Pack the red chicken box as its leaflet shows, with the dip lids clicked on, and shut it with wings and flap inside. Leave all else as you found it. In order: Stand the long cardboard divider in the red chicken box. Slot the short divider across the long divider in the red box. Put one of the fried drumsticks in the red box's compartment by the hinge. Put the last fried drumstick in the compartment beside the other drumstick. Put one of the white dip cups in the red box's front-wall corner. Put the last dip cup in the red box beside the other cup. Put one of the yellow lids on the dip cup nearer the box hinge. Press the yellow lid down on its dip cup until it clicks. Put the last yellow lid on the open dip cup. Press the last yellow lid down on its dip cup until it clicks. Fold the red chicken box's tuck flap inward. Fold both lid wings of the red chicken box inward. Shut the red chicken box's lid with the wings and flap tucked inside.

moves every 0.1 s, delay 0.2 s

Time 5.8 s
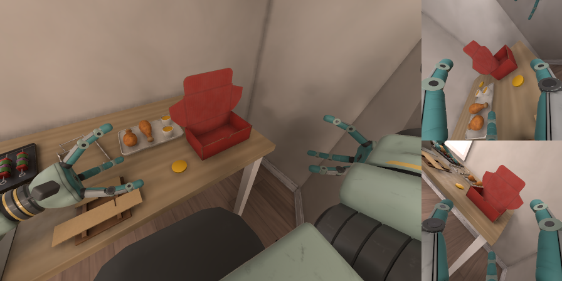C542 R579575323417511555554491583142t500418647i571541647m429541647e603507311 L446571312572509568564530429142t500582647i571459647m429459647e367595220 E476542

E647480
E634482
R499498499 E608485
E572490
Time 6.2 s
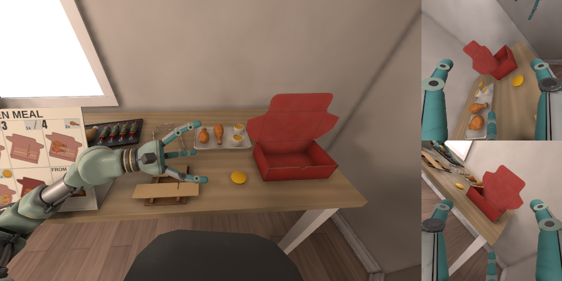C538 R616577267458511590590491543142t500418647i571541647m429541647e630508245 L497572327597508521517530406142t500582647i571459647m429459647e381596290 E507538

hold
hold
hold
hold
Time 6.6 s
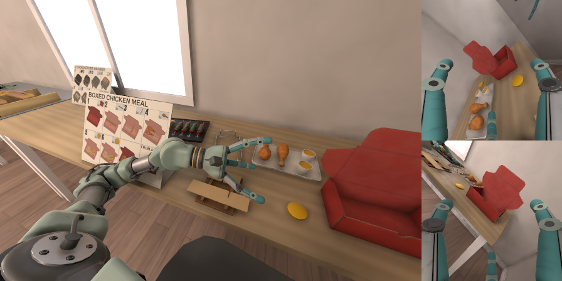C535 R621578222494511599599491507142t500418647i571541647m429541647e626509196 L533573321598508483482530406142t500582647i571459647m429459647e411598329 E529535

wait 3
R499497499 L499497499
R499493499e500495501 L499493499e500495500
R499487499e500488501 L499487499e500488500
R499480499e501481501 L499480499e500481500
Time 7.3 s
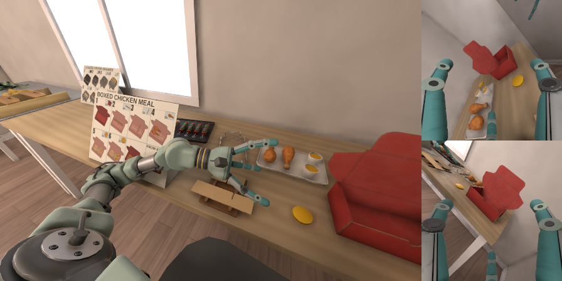C535 R621577219496511599599491505142t500418647i571541647m429541647e626509194 L535573321598508481480530407142t500582647i571459647m429459647e413598331 E530535

R499474499e500476501 L499474499e500476500
R499468499e499470502 L499468499e502472501
R499465500e497467503 L499464500e502469502
R499466500e498468503 L499466500e502470502
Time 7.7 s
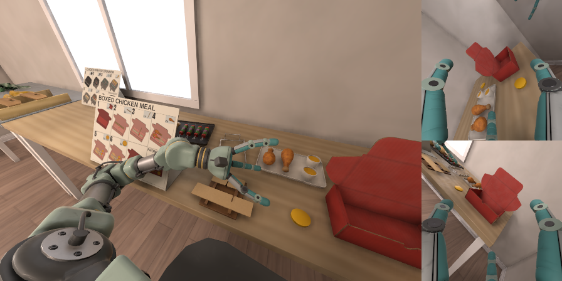C535 R621577219496511599599491505142t500418647i571541647m429541647e625509193 L535573321598508481480530407142t500582647i571459647m429459647e413597331 E530535

R498469500e499471502 L499469500e501471501
R499471499e500472501 L499471499e500473500
R499471499e500472501 L499471499e500472500
R499472499e501473501 L499472499e500473499
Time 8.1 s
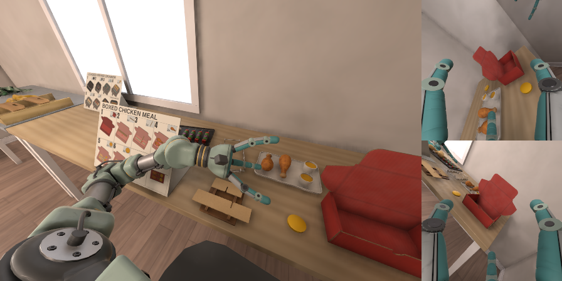C535 R621576219496511599599491505142t500418647i571541647m429541647e625507194 L535571321598508481480530407142t500582647i571459647m429459647e414597332 E530535

R499471499e501473501 L499472499e500473499
R499471499e501472502 L499471499e500472499
R499470499e501471502 L499470499e500471500
R499470499e501471502 L499470499e500471500
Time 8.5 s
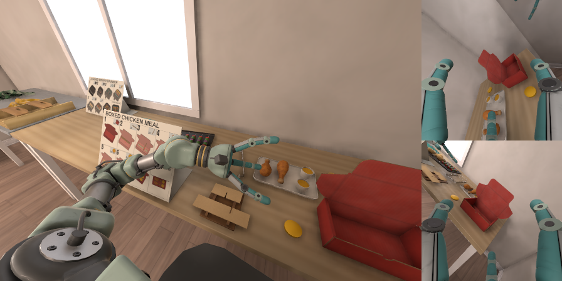C535 R621576219496511599599491505142t500418647i571541647m429541647e625508194 L535572321598508482480530407142t500582647i571459647m429459647e414597332 E530535

R498470500e501471502 L498470499e500471500
R498470500e501472501 L498471499e500472500
R498470500e500471502 L498470499e501472500
R499470499e500471502 L499470499e501472501
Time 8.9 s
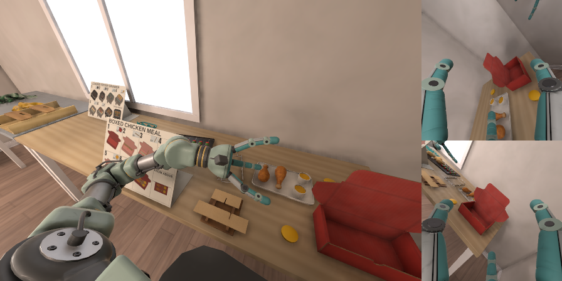C535 R621576219496511599599491505142t500418647i571541647m429541647e625508194 L535572321598508481480530407142t500582647i571459647m429459647e413597332 E530535

R499470499e500472501 L499470499e501472501
R499471499e501473501 L499471499e501473500
R499471499e501473501 L499472500e501473500
R499474499e502475501 L499474500e500474499
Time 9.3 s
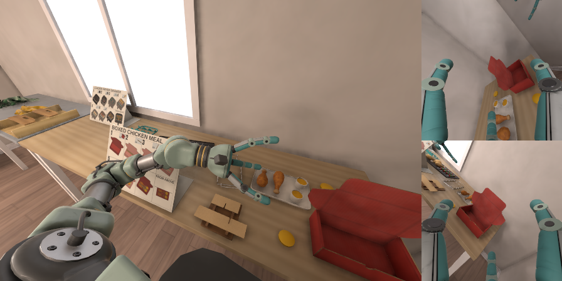C535 R621576219496511599599491505142t500418647i571541647m429541647e625507194 L534571320598509482480530407142t500582647i571459647m429459647e413597332 E530535

R499478499e504479500 L499478500e499476498
R499484499e504485500 L499484499e499482498
hold
hold
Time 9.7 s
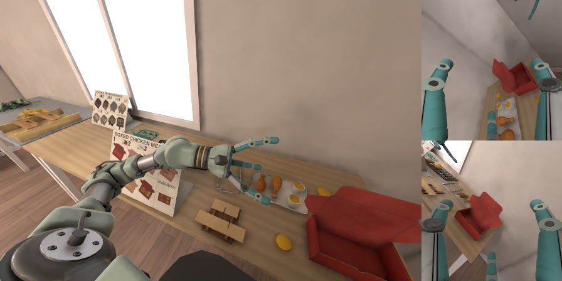C535 R621576219496511599599491505142t500418647i571541647m429541647e625508193 L535572321598508481480530407142t500582647i571459647m429459647e413597331 E530535

hold
hold
hold
hold
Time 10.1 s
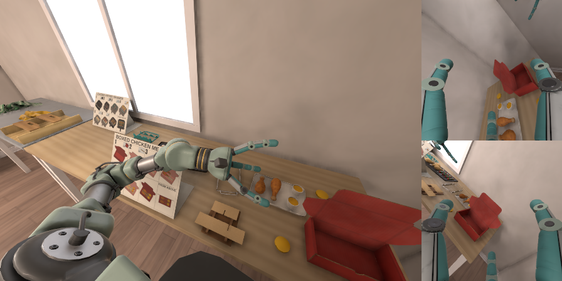C535 R621578219496511599599491505142t500418647i571541647m429541647e626509193 L535574321598509481480530407142t500582647i571459647m429459647e413598331 E530535

hold
R496495498499499497500
R491489495495496490500e493486510
R483480491491491481500e485474518
R475470486487487472500e476463526
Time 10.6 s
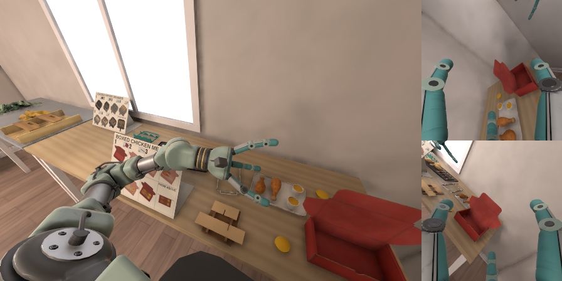C535 R621577219496512599599489505142t500418647i571541647m429541647e625509193 L535573320598508481480530407142t500582647i571459647m429459647e413598331 E530535

R468463483485484466500e468456530
R465461482486483464500e463455531
R466464484487484467500e463460528
R472472488491487475500e469470522
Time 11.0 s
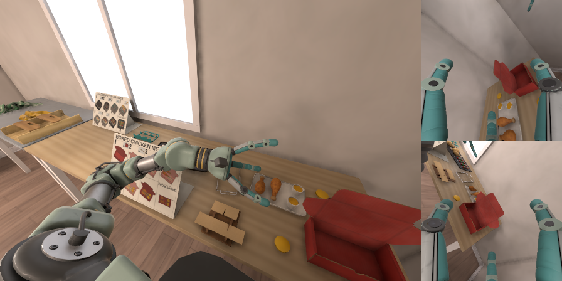C535 R613569215489528595590462522142t500418647i571541647m429541647e619499199 L535573321598509481480530407142t500582647i571459647m429459647e413598331 E530535

R482481492494491484500e480481515
Re490491508
hold
hold
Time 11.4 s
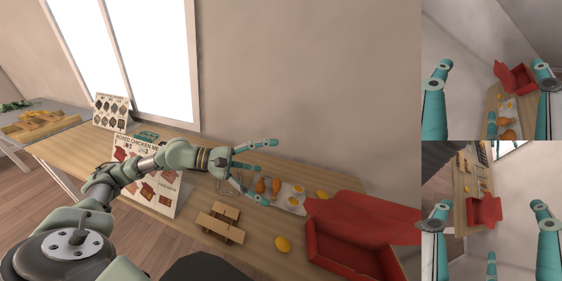C535 R605561211486541590572443538142t500418647i571541647m429541647e609488206 L535573320598508481480530407142t500582647i571459647m429459647e414598331 E530535

hold
hold
hold
hold
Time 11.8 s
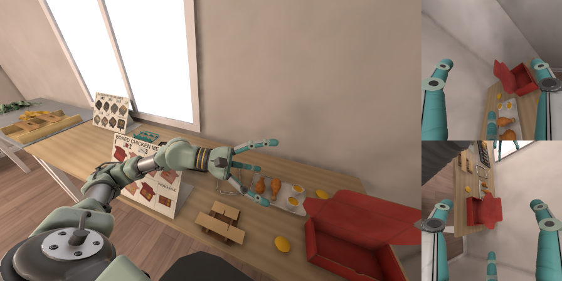C535 R605561211485542590571442539142t500418647i571541647m429541647e608487207 L535573321598508481480530407142t500582647i571459647m429459647e413598331 E530535

R498498499
R498498498
hold
R498498498
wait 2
L499499499
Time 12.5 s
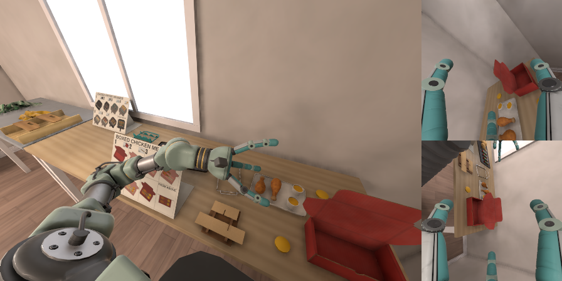C535 R604561210485542590571442539142t500418647i571541647m429541647e607487207 L535573321598508481480530407142t500582647i571459647m429459647e413598331 E530535

hold
R496496498499499497500
R489489496497495491500e487490509
R478480492494491483500e475482516
R470474490493488478500e466477520
R469475491493488478500e465478519
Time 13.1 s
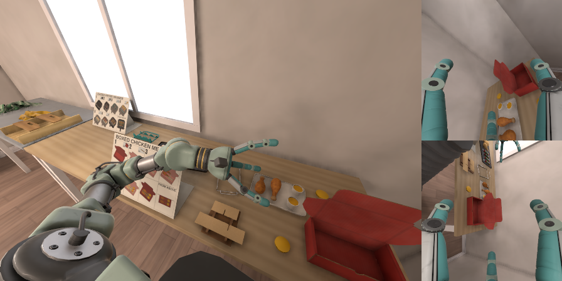C535 R603559210485544589568439542142t500418647i571541647m429541647e606486207 L535573321598509481480530407142t500582647i571459647m429459647e413598331 E530535

R477482494495491484500e474485514
R487490497e486492509
hold
hold
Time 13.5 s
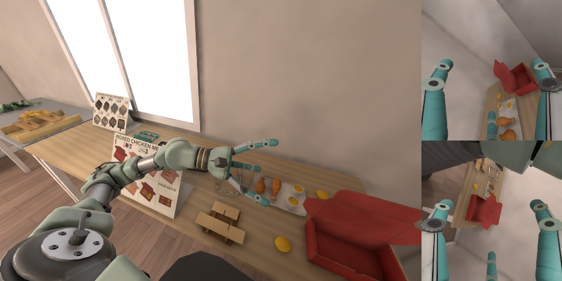C535 R595552207486554583547430553142t500418647i571541647m429541647e596479212 L535573320598508481480530407142t500582647i571459647m429459647e414598331 E530535

hold
R500499498
hold
hold
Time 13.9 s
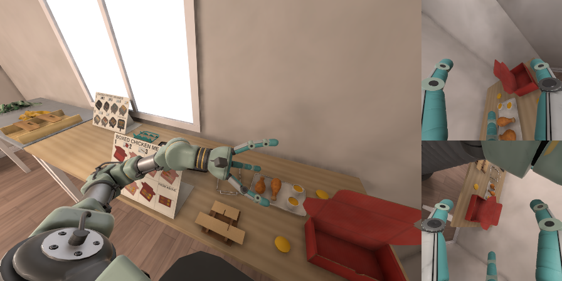C535 R594552207485554583546429554142t500418647i571541647m429541647e594478213 L535573321598508481480530407142t500582647i571459647m429459647e413598331 E530535

R506500506498500500500
R514502514495500499500
R527504527490500498500
R536505537486500498500
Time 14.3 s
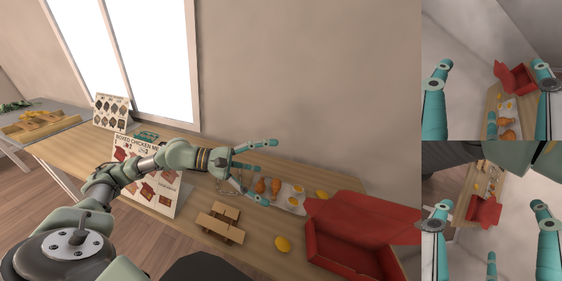C535 R595552208485555582546430555142t500418647i571541647m429541647e595478214 L535573321598508481480530407142t500582647i571459647m429459647e413598331 E530535

R543506544484500497500
R544507545483500497500
R537506539486500497500
R528505529489500498500
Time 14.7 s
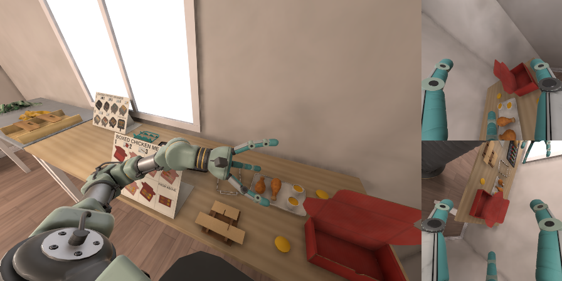C535 R606554219487567573544438565142t500418647i571541647m429541647e596484233 L535573321598509482480530407142t500582647i571459647m429459647e413598331 E530535

R517502516
hold
hold
R500499499
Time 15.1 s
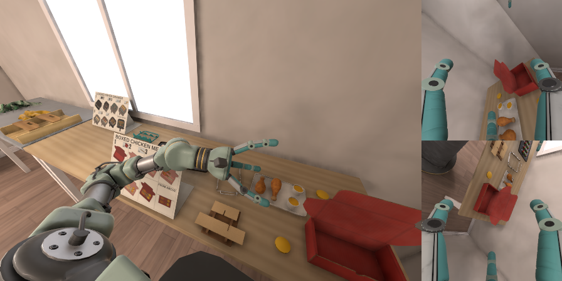C535 R615556228488576564543446572142t500418647i571541647m429541647e595492250 L534573320598508481480530407142t500582647i571459647m429459647e413598330 E530535

hold
hold
hold
hold
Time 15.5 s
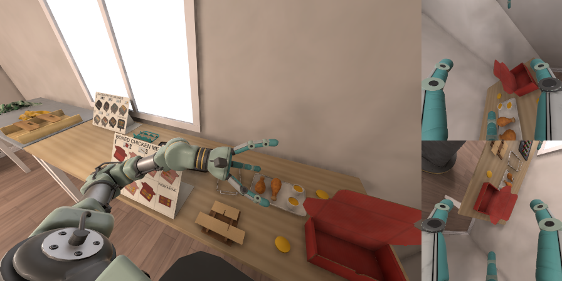C535 R616556229488576564543445572142t500418647i571541647m429541647e595493252 L534573320598508482480530407142t500582647i571459647m429459647e413598330 E530535

R500499497
hold
hold
hold
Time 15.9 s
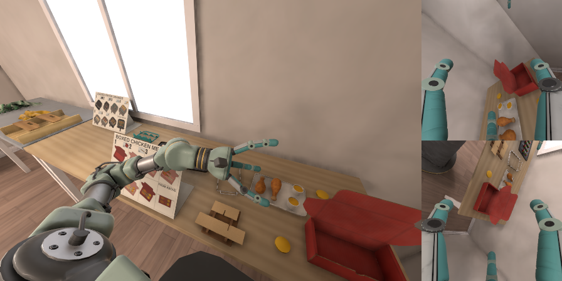C535 R616556228488576564543445572142t500418647i571541647m429541647e595493252 L534573320598508481480530407142t500582647i571459647m429459647e413598330 E530535

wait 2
R498499500499500501500
R494500500497498505500
R489501502494496512500
R483501502491494519500
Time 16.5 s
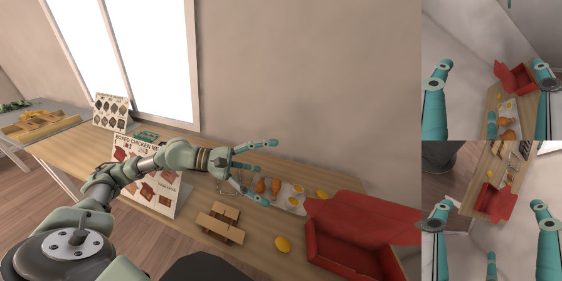C535 R616556228488576564543446572142t500418647i571541647m429541647e596493251 L534573320598508481480530407142t500582647i571459647m429459647e413598330 E530535

R477500502485492525500e492506515
R473498499479491530500e489507518
R472495495471489534500e486508521
R473490491464488535500e486510523
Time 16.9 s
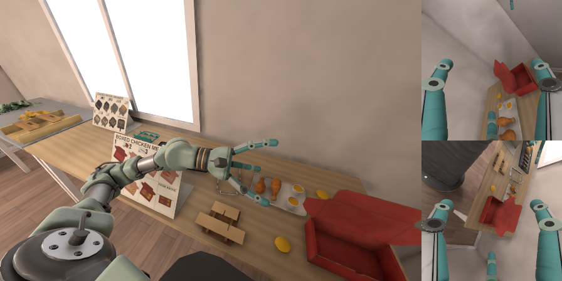C535 R610557229468578554547464581142t500418647i571541647m429541647e594494255 L534573320598508481480530407142t500582647i571459647m429459647e413598330 E530535

R478484487456486533500e484511525
R485478484449485529500e482512527
R495472484444483524500e481514527
R506467487440481517500e480515526
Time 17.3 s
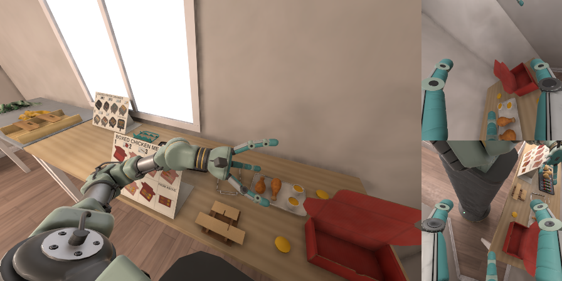C535 R600554225433573515539517590142t500418647i571541647m429541647e590497261 L534573320598508482480530407142t500582647i571459647m429459647e413598330 E530535

R516463492439479510500e479515525
R524461499440477502500e479515524
R529460507444476496500e480515522
R531463514449476491500e481515520
